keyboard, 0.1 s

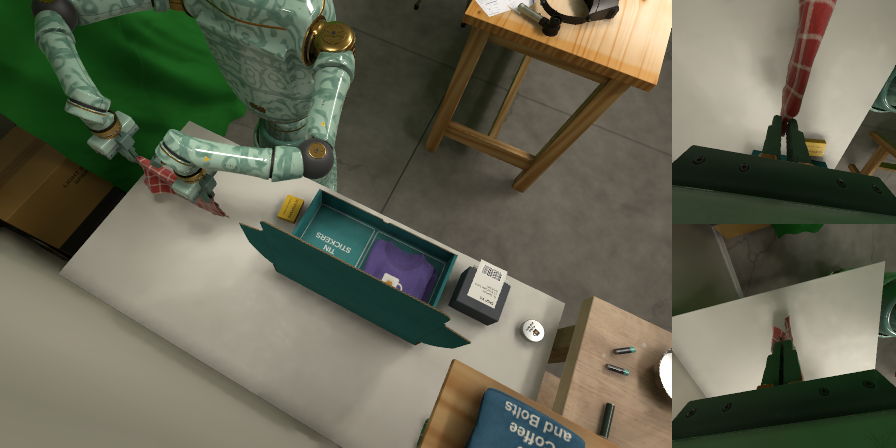R -540 903 583, 0 100 1, 48 -1 88, 2. L -317 902 463, 0 100 1, 47 -1 88, 9. Base. Camera 1864, 2 92 39, 100 -2 0

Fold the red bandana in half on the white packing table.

L> x3
